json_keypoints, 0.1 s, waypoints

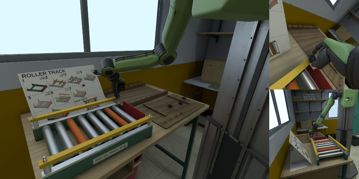R 276 -480 126, -4 -6 -100, -56 -83 7, 9, tips 9 29 123, 23 62 125, 7 45 62, -10 43 56. Base. Camera 336 304 445, -19 -92 -34, -98 19 4
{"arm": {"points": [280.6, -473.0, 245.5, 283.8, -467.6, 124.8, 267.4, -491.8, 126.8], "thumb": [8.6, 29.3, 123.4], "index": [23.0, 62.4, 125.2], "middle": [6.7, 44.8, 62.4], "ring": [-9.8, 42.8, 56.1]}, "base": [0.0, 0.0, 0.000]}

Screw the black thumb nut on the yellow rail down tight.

{"arm": {"points": [281.4, -474.4, 244.9, 282.6, -472.7, 124.5, 271.4, -489.3, 125.8], "thumb": [29.4, 64.1, 107.3], "index": [21.6, 34.6, 111.8], "middle": [6.7, 44.8, 63.1], "ring": [-9.8, 42.9, 56.0]}, "base": [0.2, 0.0, 0.001]}
